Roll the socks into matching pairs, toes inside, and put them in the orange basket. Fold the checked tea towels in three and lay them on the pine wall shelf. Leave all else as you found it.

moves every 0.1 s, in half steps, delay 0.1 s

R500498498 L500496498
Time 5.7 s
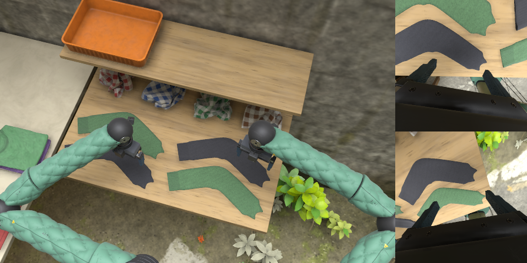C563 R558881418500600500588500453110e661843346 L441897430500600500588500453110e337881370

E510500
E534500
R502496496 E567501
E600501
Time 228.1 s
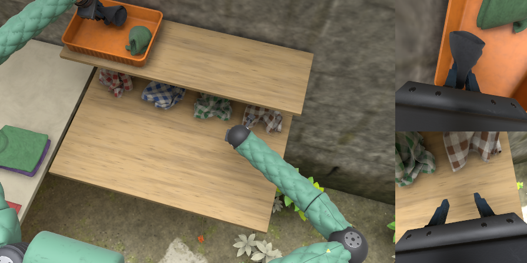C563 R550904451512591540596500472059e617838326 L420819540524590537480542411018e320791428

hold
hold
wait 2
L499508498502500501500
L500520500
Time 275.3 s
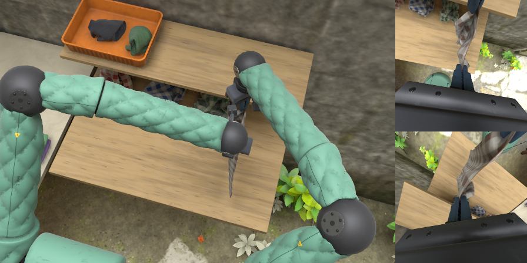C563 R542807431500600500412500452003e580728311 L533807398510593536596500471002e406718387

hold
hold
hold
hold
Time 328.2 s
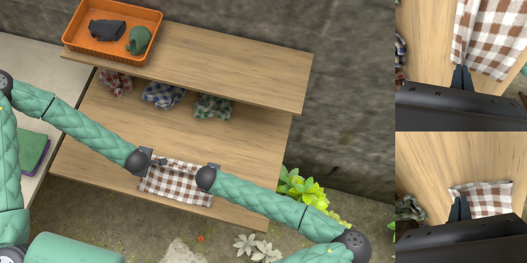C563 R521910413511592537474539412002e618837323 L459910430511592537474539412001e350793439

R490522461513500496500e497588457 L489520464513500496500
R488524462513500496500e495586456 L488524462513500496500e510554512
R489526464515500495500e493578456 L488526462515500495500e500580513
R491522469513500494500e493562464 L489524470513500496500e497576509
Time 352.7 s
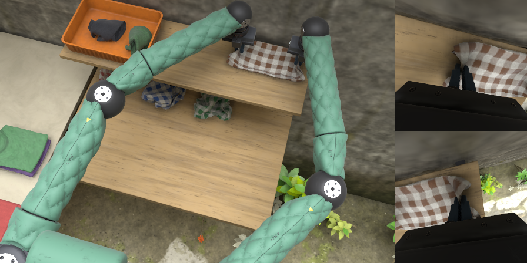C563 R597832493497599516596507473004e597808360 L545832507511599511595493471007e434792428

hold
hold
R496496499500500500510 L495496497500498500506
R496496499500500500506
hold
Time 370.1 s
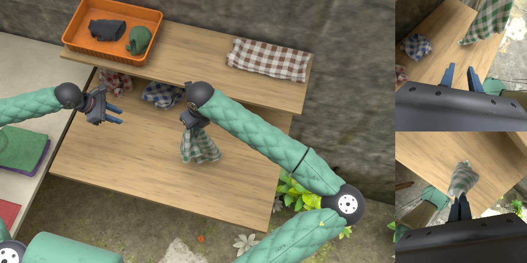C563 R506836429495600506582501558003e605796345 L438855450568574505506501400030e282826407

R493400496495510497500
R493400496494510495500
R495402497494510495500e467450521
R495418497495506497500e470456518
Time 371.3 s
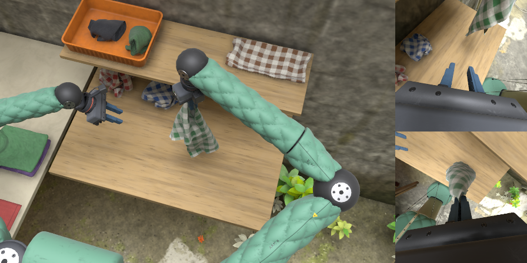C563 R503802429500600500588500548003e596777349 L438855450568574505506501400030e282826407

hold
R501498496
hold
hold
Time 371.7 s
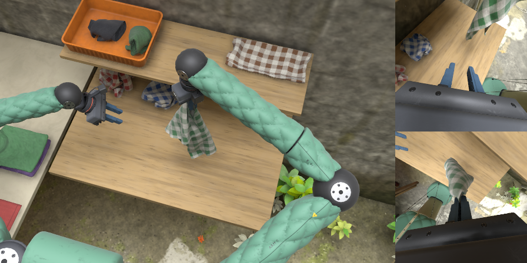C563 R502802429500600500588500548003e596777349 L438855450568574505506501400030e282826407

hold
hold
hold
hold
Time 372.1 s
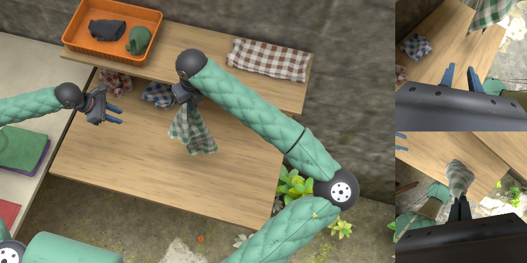C563 R502802429500600500588500548003e596777349 L438855450568574505506501400030e282826407

hold
hold
hold
hold
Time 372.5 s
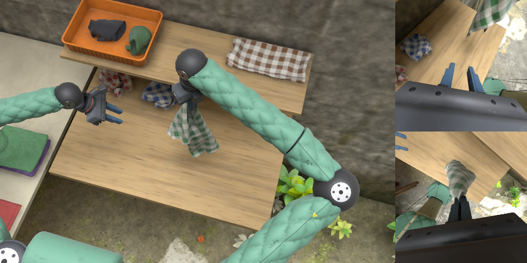C563 R502802429500600500588500548003e596777349 L438855450568574505506501400030e282826407

hold
hold
hold
hold
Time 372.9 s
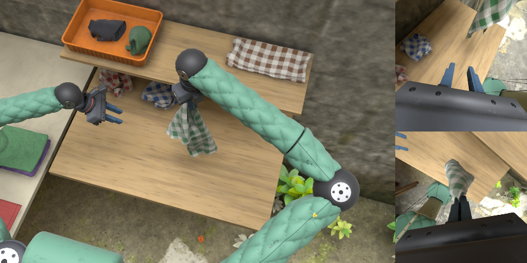C563 R502802429500600500588500548003e596777349 L438855450568574505506501400030e282826407

hold
hold
hold
hold
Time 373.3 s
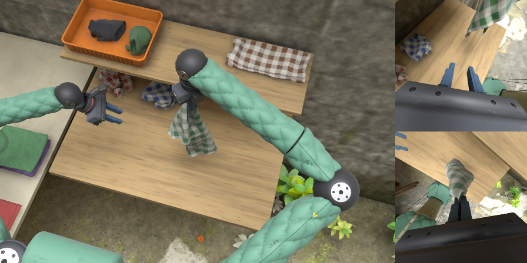C563 R502802429500600500588500548003e596777349 L438855450568574505506501400030e282826407

hold
hold
hold
hold
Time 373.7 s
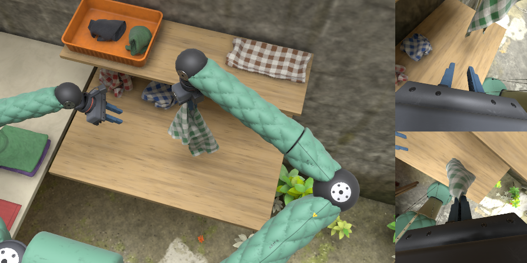C563 R502802429500600500588500548003e596777349 L438855450568574505506501400030e282826407

hold
hold
hold
hold
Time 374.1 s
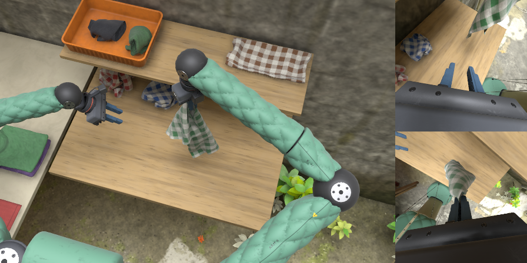C563 R502802429500600500588500548003e596777349 L438855450568574505506501400030e282826407

hold
hold
hold
hold
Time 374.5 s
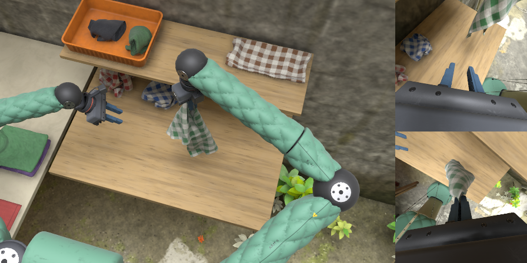C563 R502802429500600500588500548003e596777349 L438855450568574505506501400030e282826407

hold
hold
hold
hold
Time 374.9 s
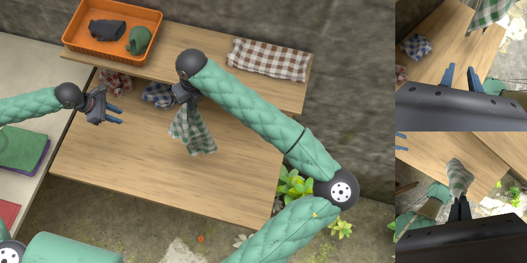C563 R502802429500600500588500548003e596777349 L438855450568574505506501400030e282826407

hold
hold
hold
hold
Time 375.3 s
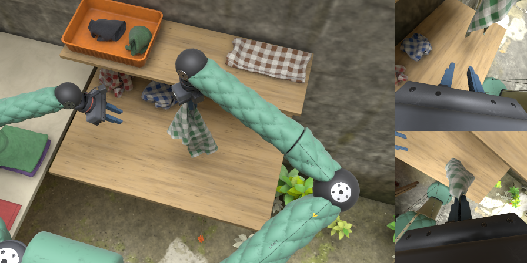C563 R502802429500600500588500548003e596777349 L438855450568574505506501400030e282826407

hold
hold
hold
hold
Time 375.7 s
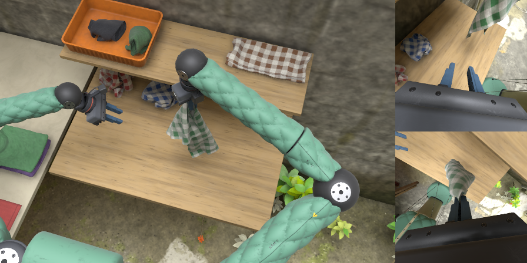C563 R502802429500600500588500548003e596777349 L438855450568574505506501400030e282826407

hold
hold
hold
hold
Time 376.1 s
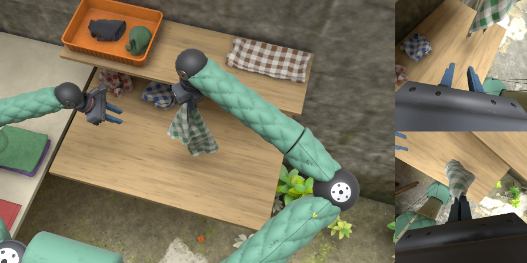C563 R502802429500600500588500548003e596777349 L438855450568574505506501400030e282826407

hold
hold
hold
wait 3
R502490493 L509498495501502496500
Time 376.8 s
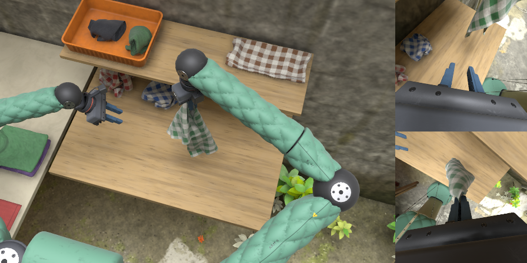C563 R502802429500600500588500548003e596777349 L438855450568574505506501400030e282826407

R503484491 L519500494500504492500
R502476487 L531502493498508488500
R502472487 L541504490497510484503
R504470484 L543504489497510484500
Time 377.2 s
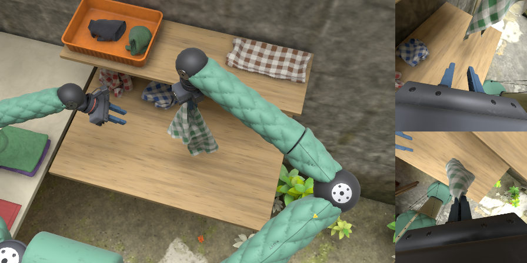C563 R502799428500600500588500548003e596777348 L442856449572570502503500400030e283828408

R504470484e496488499 L543504491497510484500
R503468482e491472492 L543502491499510484500
R501466483e491462484 L543504489499510482500
R501468483e492470488 L542504487499510482500
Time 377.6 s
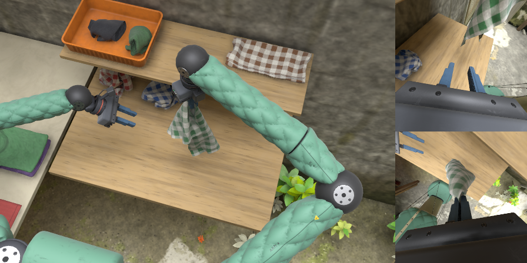C563 R503793425500600500588500548003e595772346 L452857448580560495495498400033e287833412

R502468485e494484495 L543504489497510482500
R504470484e494492502 L543504491497510482503
R504470486 L543504491497510484500
R504468484 L543504489499510484500
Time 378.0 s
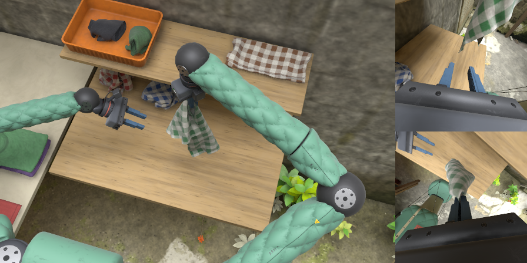C563 R503787422500600500588500548003e595767342 L460859446586549487487497401034e292840415

R503466482 L543502489499510482500e537548518
R503468482e491476492 L540504488497510482500e536546516
R501468483e488464483 L542502487497510482500
R501468483e490470486 L541504490499510484500
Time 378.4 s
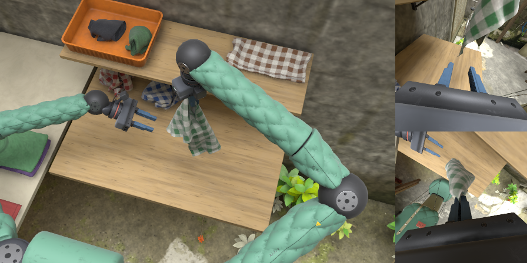C563 R504781420500600500588500548003e594763340 L469860445590538480479497402036e298848418

R502470485e493486496 L541504490499510484503
R504470486 L539502490497510484500
R504470484 L539504490497508482504
R502474487 L533502492498508486500
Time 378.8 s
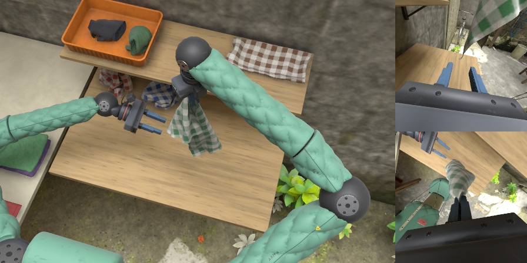C563 R504776417500600500588500548003e593758336 L476861443592528473473499404039e306859420

R501480489 L523502493499506490500
L513496494
L505498494
hold
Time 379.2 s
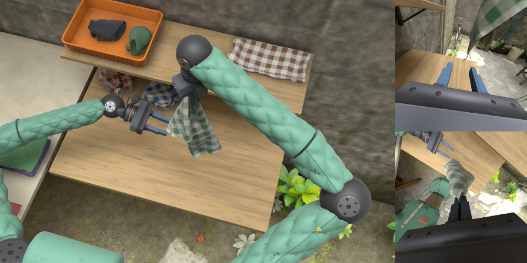C563 R504772416500600500588500548003e593756335 L481862442593521469468500405040e311867421

hold
hold
hold
R501496496
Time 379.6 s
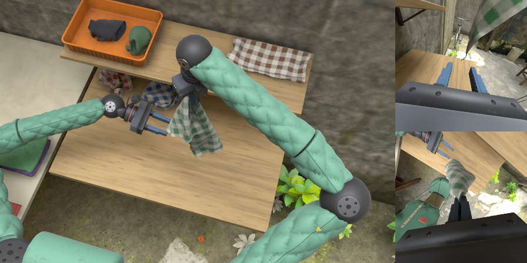C563 R504772416500600500588500548003e593756335 L482862442593521469469500405040e311867421

hold
hold
hold
hold
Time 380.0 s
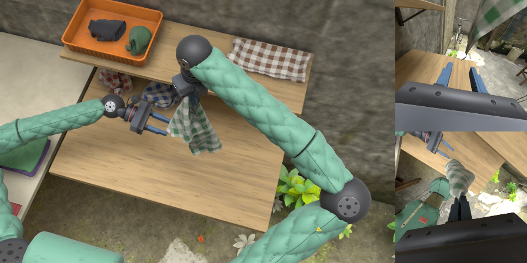C563 R504772415500600500588500548003e593756335 L482862442593521469469500405040e311867421

hold
hold
hold
hold
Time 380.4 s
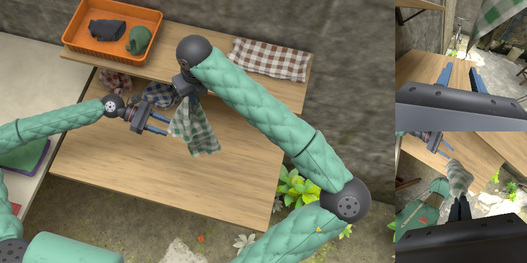C563 R504772416500600500588500548003e593756335 L482862442593521469469500405040e311867421

hold
hold
hold
hold
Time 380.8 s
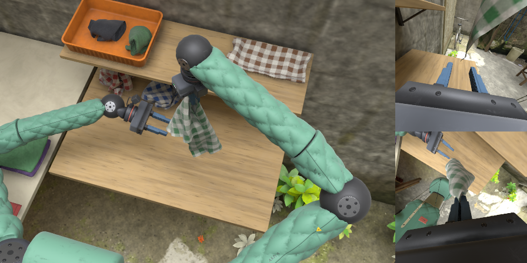C563 R504772416500600500588500548003e593756335 L482862442593521469469500405040e311867421

hold
hold
L508498493499504498500
L518500490499510496500
L531504484499518496500
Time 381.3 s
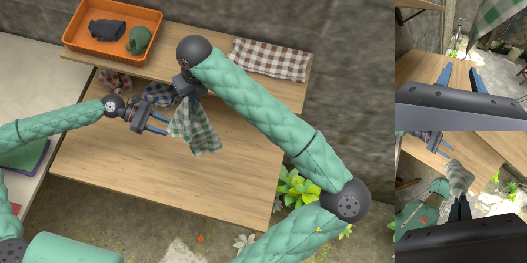C563 R504772415500600500588500548003e593756335 L482862442593520468468500405040e312867421

L536506481499520496500e562532519
L540506479499514498500e556522518
L542504479499508498500e549516516
L541504477
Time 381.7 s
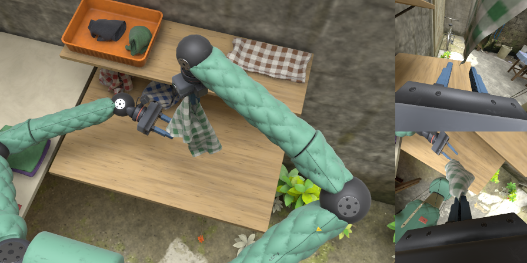C563 R504772416500600500588500548003e593756335 L489864439589518457457500410040e321873424

L537504478
L528502481
L521502485
hold
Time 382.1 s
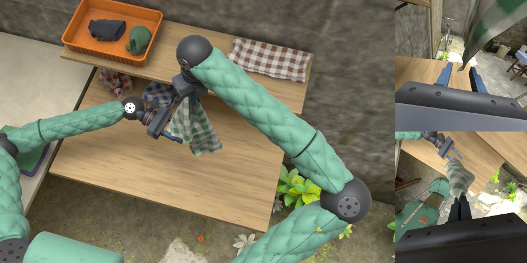C563 R504772415500600500588500548003e593756335 L497865435588517456455500411040e328874426

L503498497
L499498498
hold
hold
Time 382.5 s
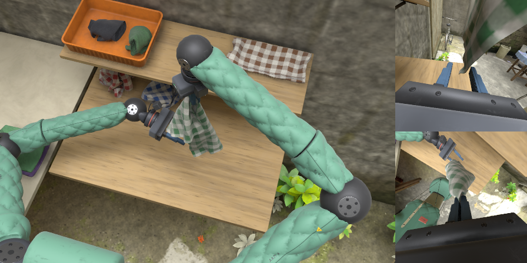C563 R504772416500600500588500548003e593756335 L498865434588517456455500410040e329875427

hold
L498496499
hold
L497496497
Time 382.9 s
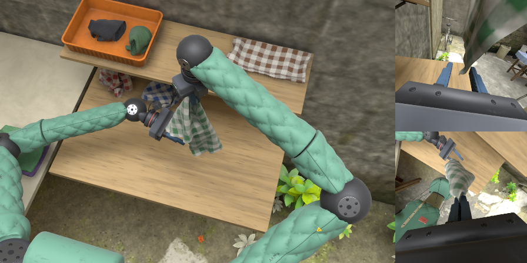C563 R504772415500600500588500548003e593756335 L498865434588517456455500410040e329875427

hold
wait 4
L499498498500500500485
L505494496
L508492493500500500460
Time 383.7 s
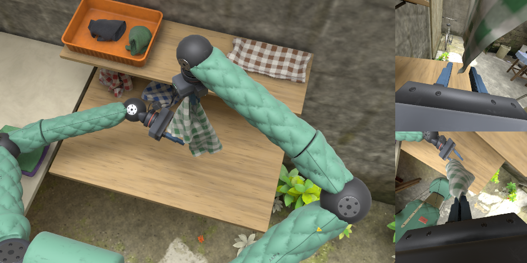C563 R504772415500600500588500548003e593756335 L498865434588517456456500410039e329875426

L506492494
hold
hold
hold
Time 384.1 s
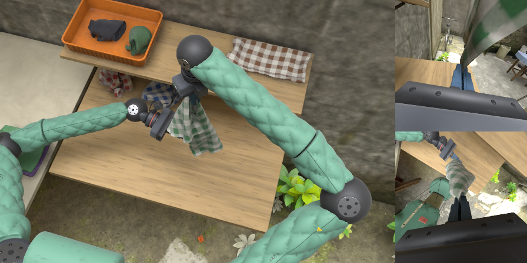C563 R504772415500600500588500548003e593756335 L499864433588517456456500410002e330874427

hold
hold
hold
hold
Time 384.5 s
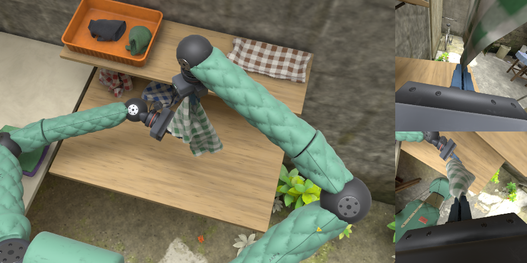C563 R504772415500600500588500548003e593756335 L499864433588517456455500410002e330874427

hold
hold
hold
hold
R508504500 L482496503502498506500
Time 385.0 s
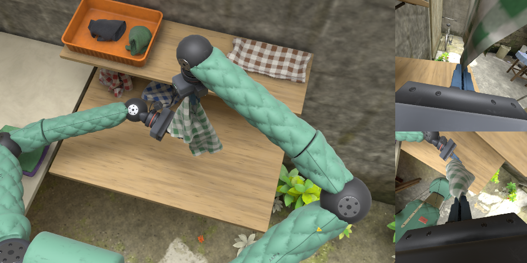C563 R504772415500600500588500548003e593756335 L499865433588517456455500410002e330874427

R520512502501498502500 L463494509506494513500e468456504
R531522505502494501500 L443488518510492520500e449426505
R540530507502494501500 L429484522512490526500
R547536509503494503500 L427482527511488530500
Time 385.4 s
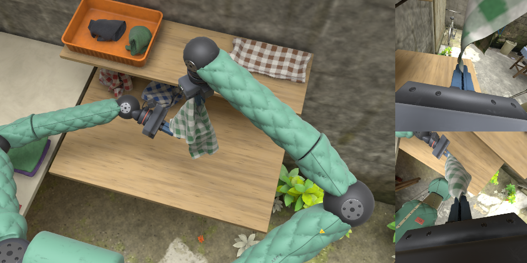C563 R509776417499600501586500551003e595759334 L491863436588528461460500408002e323865427

R547536509503494503500 L434482522511490530500
R547540511504492501500e524538490 L440480523514490531500e466416498
R547542511504492501500e524536489 L446478521513490529500e473418500
R547542509505494503500 L453476518515492527500
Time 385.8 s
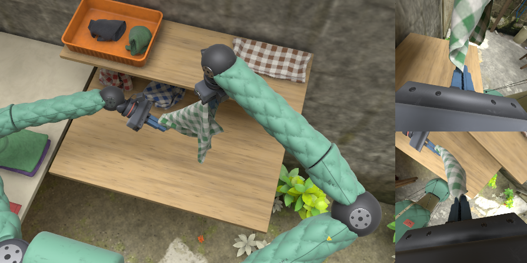C563 R518783419498600503584500554003e602767330 L478861441583547470466500406002e311847426

R551546510505496503500 L457474517516494524500
R551548510505494503500 L465470517517496522500
R551550510505494503500 L466468519517496522500
R549550510505496503500e523540485 L470468518515496523500
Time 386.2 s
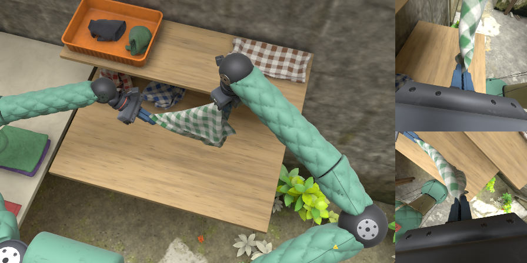C563 R529795422495600506581500558003e608775325 L468855446574565481471506405002e306833425

R547552511503496503500e521538485 L472466519515496523500
R545554511505494503500e520544490 L476464518517496522500
R540556515506494505500e517542493 L481462518517496522500
R534554517505494503500 L489462518518496524500
